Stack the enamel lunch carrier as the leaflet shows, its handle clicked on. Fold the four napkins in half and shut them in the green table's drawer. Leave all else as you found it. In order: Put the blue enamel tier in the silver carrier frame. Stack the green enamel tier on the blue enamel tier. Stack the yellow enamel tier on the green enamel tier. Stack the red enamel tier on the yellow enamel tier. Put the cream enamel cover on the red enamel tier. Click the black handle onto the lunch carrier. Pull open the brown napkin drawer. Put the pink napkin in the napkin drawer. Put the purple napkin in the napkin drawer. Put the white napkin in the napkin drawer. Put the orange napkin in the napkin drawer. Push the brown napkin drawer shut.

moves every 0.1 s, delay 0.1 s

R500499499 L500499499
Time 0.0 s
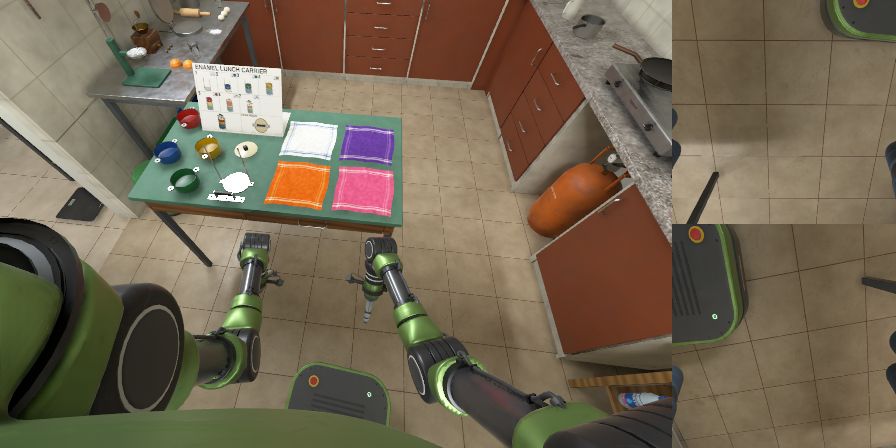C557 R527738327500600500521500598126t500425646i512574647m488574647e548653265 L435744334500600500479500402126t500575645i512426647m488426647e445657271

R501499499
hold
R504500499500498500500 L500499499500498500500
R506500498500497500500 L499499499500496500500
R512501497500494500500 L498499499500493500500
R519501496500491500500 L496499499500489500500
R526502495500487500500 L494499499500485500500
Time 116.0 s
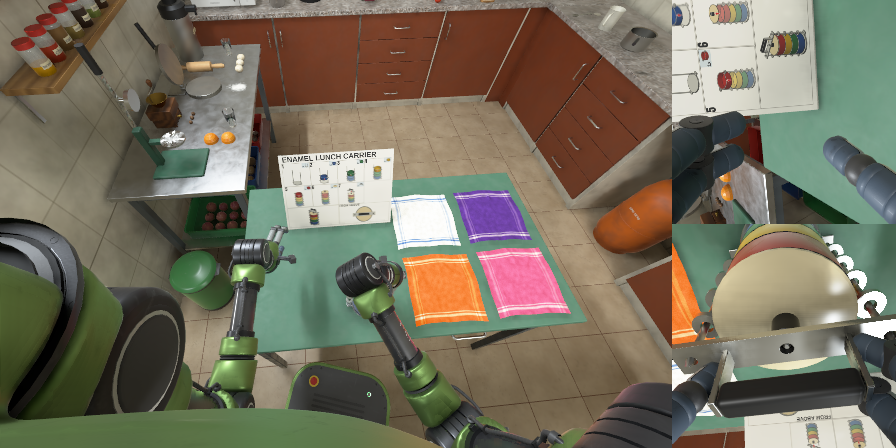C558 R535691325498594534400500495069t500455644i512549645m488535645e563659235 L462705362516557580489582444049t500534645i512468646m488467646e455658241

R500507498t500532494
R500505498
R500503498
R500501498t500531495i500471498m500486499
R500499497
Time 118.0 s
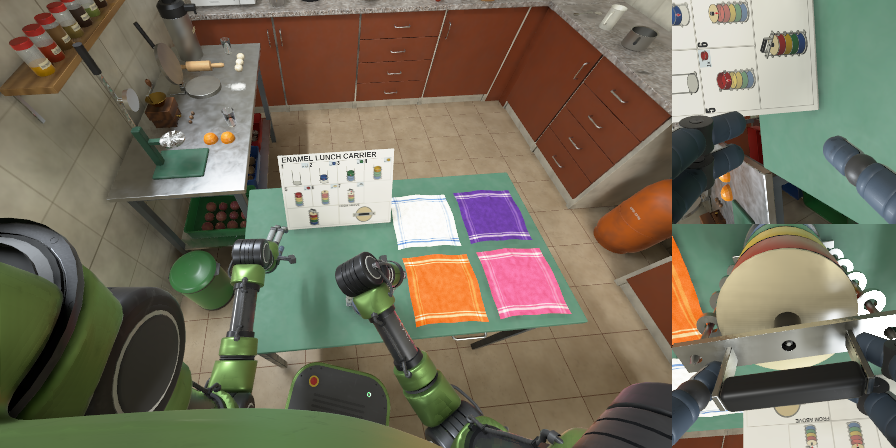C558 R530687323499595532400501493068t500457645i512551646m488533646e558656234 L457702361516557580489582444049t500534645i512468646m488467646e450655240

Rt500529494i500468497m500489499
hold
hold
R500497499
R500498498
R500499498
R500500498
R500501498
R500502498
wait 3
R501502498t500515498i500483500m500495499
Rt500501500i500500501m500499500
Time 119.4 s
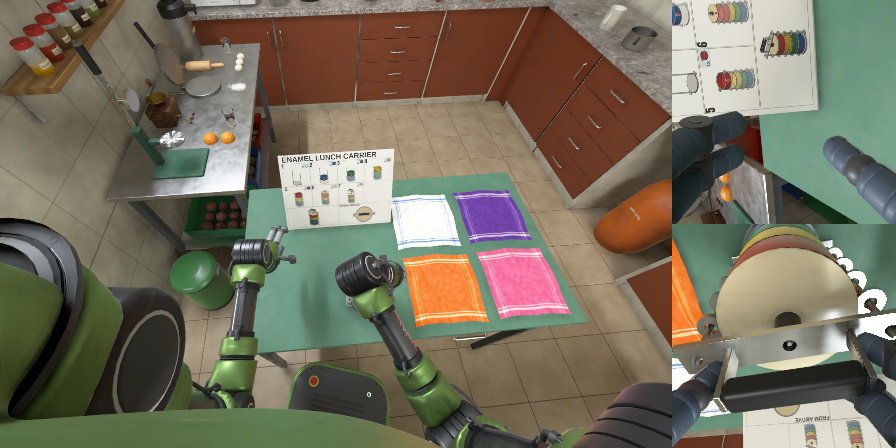C558 R530687324498594533400500494068t500457645i512551646m488533646e558656234 L457703361516557580489582444049t500534645i512468646m488467646e450655240

Rt500499500i500501500m500501500
Rt500498500i500503500m500503500
Rt500497500i500503500m500504500
Rt500492500i500508500m500513501
Rt500490500i500511499m500521500
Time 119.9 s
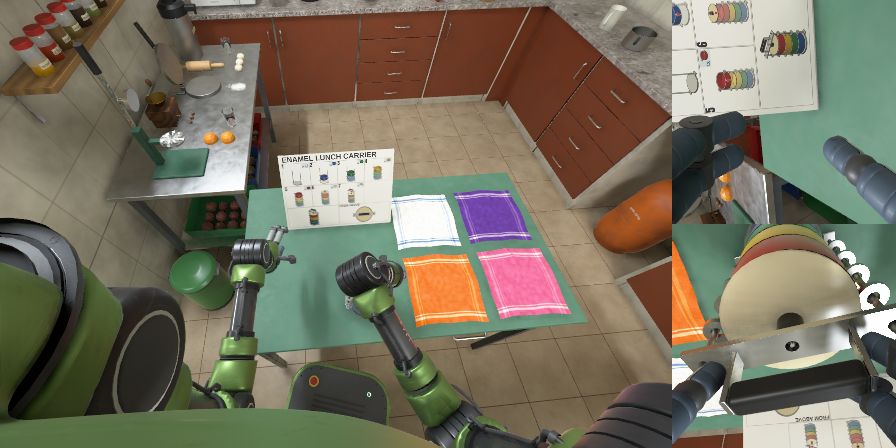C558 R530687324498594533400501494078t500452645i512557647m488539646e558656234 L457703361516557580489582444049t500534645i512468646m488467646e450655240

Ri500507500m500523500
Rt500496500i500501500m500515499
Ri500495500m500502500
Ri500493500m500496500
Ri500492500
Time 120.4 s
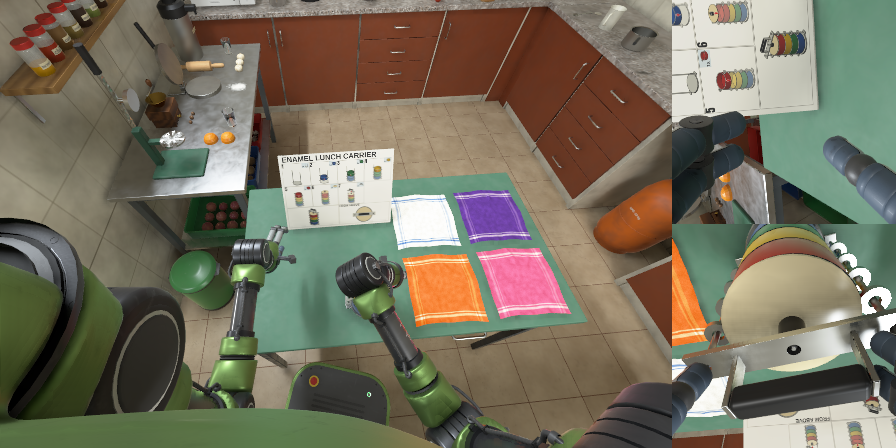C558 R530687324498594533400501494096t500445645i512559646m488557646e558656234 L457703361516557580489582444049t500534645i512468646m488467646e450655240

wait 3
R500499498
R500498498
R499496498i500498500
R499494498
R499491497
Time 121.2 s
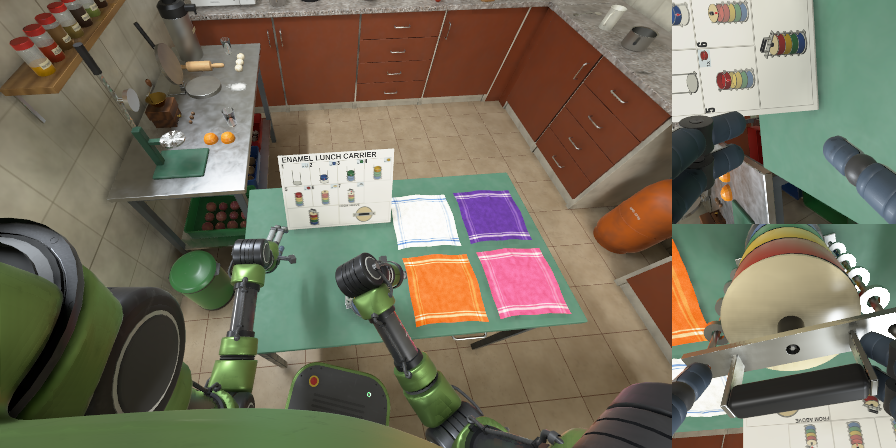C558 R530687323499594533400501494093t500445645i512555646m488555646e558656234 L457703361516557580489582444049t500534645i512468646m488467646e450655240

R499489496501500500500
R499486495503499500500
R499483493506498500500
R501480492508497501500
R504479490509497501500t500501500i500499500m500498500
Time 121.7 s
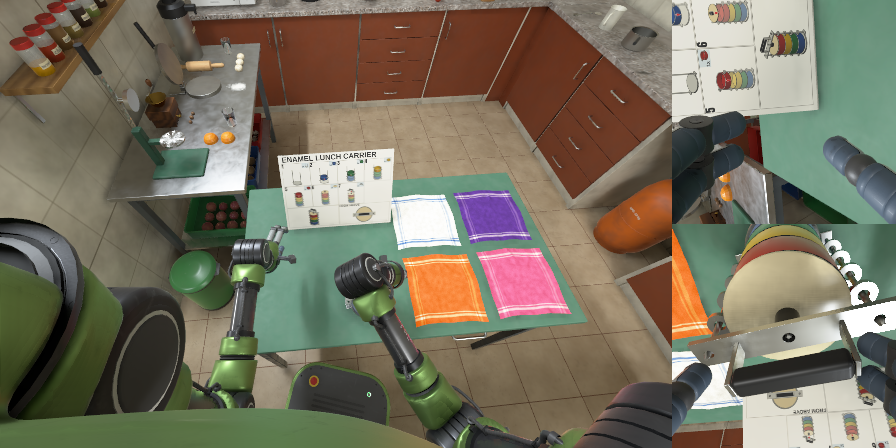C558 R529682322498593537400501492093t500445645i512554646m488555646e560656232 L457703361516557580489582444049t500534645i512468646m488467646e450655240

R512482489506495499500t500507501i500495501m500494501
R521485487503492498500t500504500i500496500m500496500
R532490486499489496500t500506500i500495500m500495500
R540493485497487495500t500514499i500489500m500488500
R545496485495486494500t500505500i500495500m500495500
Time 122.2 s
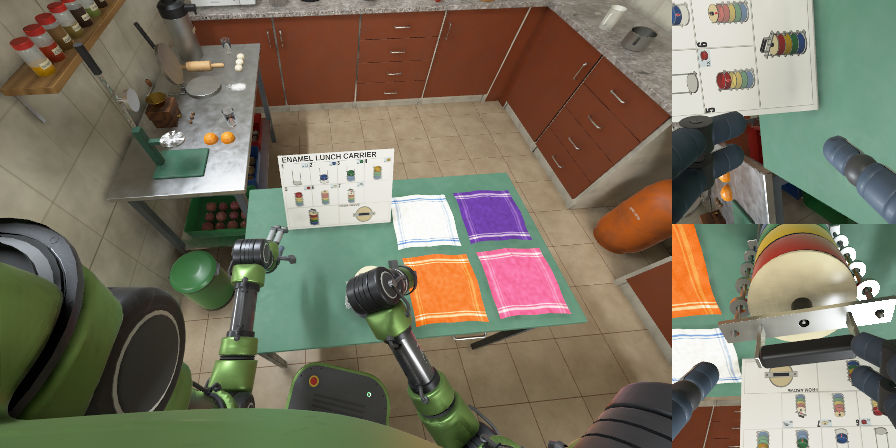C558 R542678318496591541402503482081t500451645i512549646m488549646e571658223 L462705362516557580489582444049t500534645i512468646m488467646e455658241

R547498485494486493500t500508500i500493500m500493500
R546503487493485493500t500499500i500498500m500498500
R544510489492485494500t500502500i500496500m500496500
R542518492491484495500t500507500i500495500m500495500
R541524495489484495500t500503500i500497500m500497500
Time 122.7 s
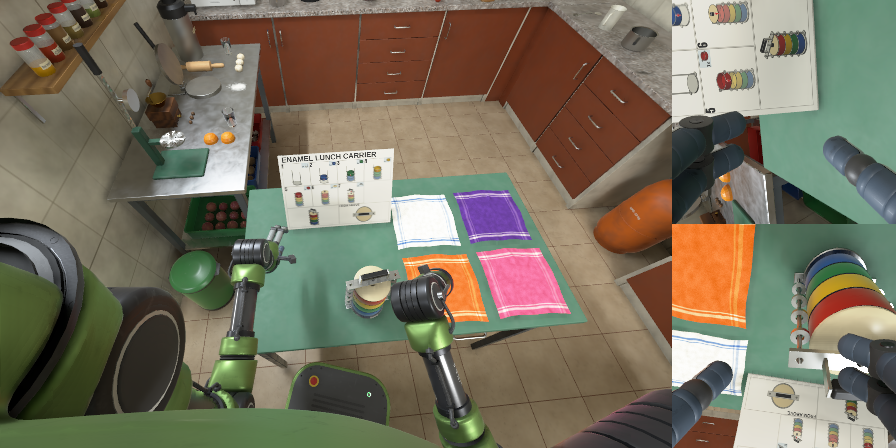C558 R555676313496595531408509461066t500458645i512541647m488541646e565653210 L457702361516557580489582444049t500534645i512468646m488467646e450655240

R540528497488483495500t500506500i500495500m500495500
R540529497488483495500t500513498i500488499m500488499
R539530497488483495500t500503500i500498500m500498500
R539530497488483495500t500511498i500492499m500492499
R537528497489484496500t500496501i500501500m500501500
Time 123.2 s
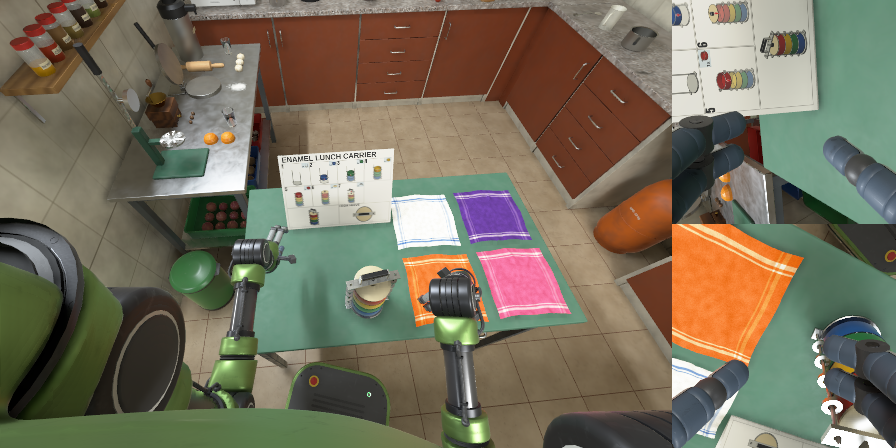C558 R572688311496599513421505438046t500469645i512533646m488533646e557653209 L457703361516557580489582444049t500534645i512468646m488467646e450655240

R533525498490486496500
R525519498493489497500m500502501
R516512498495493498500
R508506498
hold
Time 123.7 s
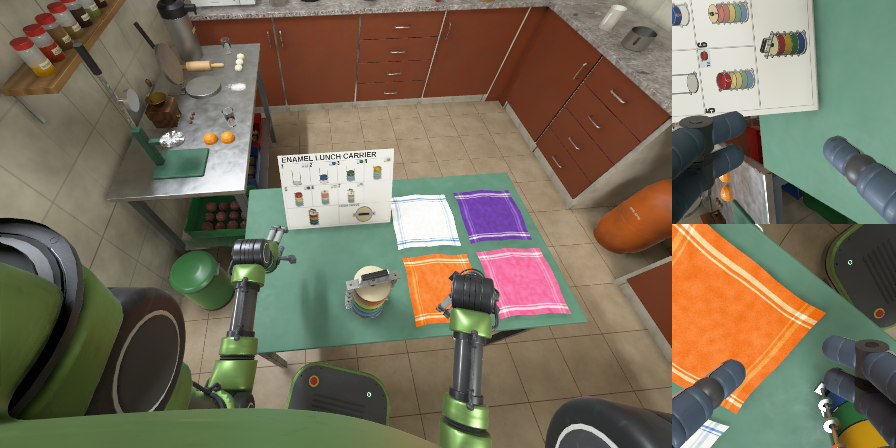C558 R584697310499600501433500426049t500466645i512532646m488533647e554654214 L457703361516557580489582444049t500534645i512468646m488467646e450655240

hold
R500499499
hold
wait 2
B499500501
B494496505
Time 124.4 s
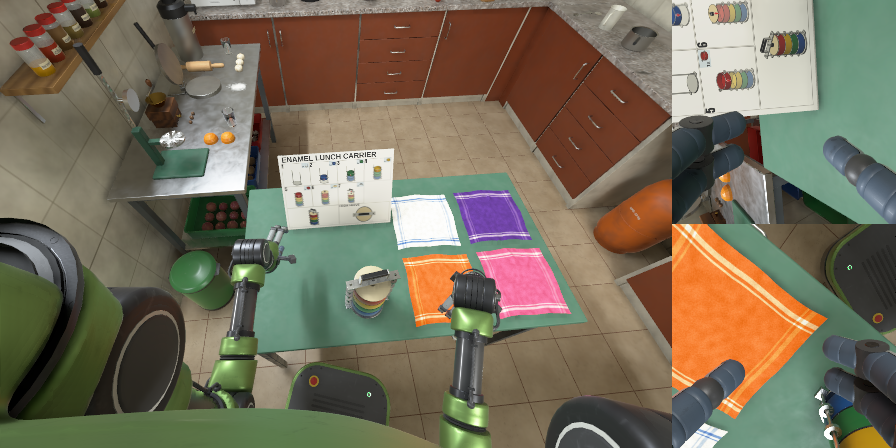C558 R584698310500600500433500425050t500466646i512533646m488533647e554654214 L457703361516557580489582444049t500534645i512468646m488467646e450655240

B484489513
B472481524
B462473533
B454467540
B449463544
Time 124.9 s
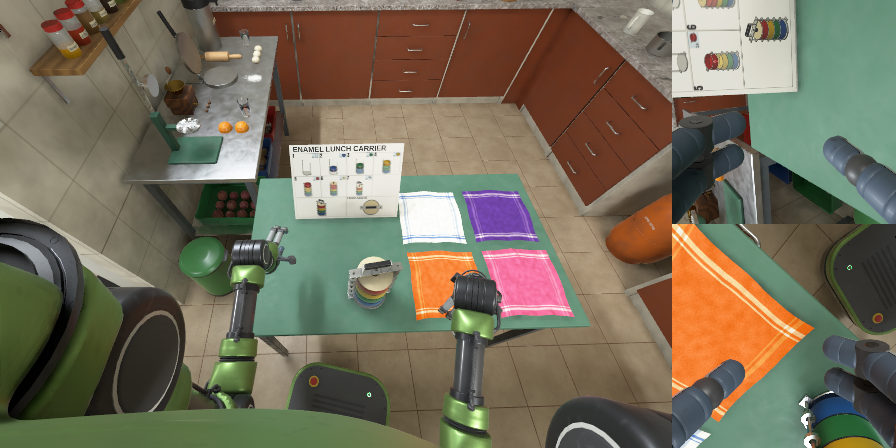C559 R583700303500600500435500424050t500466646i512533646m488533647e555656205 L454705351515557581490582443049t500534645i512468646m488467646e451657229

B446462547
B447462547
B451464544
B457469538
B465475531
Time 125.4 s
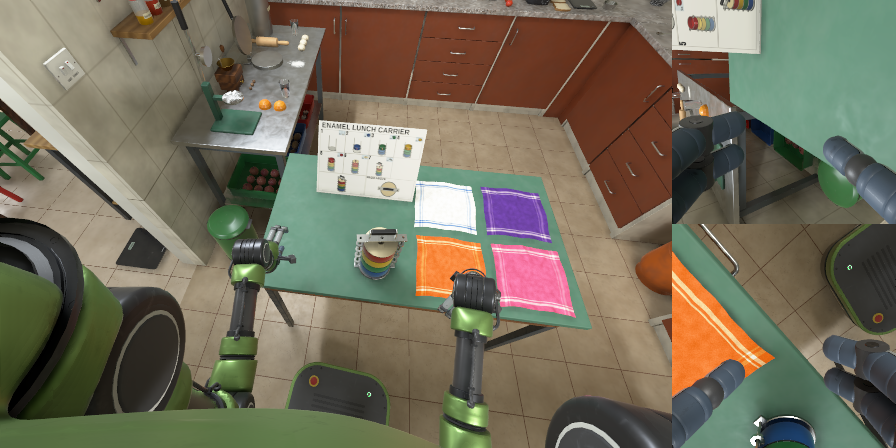C558 R583697303500600500435500424050t500466646i512533646m488533647e555654206 L455702351515557581490582444049t500534645i512468646m488467646e451655230

B475483522
B487491512
B495496503
B498494500
B497487500
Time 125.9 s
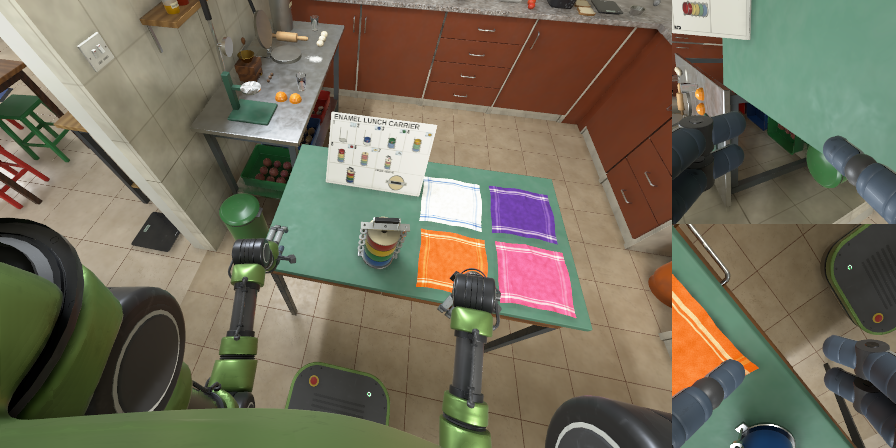C558 R583702308500600500433500426050t500466646i512533646m488533647e553659212 L456707359517557580489582444049t500534645i512468646m488467646e449660238

B494480500
B491473500
B489466500
B487460500
B485455500
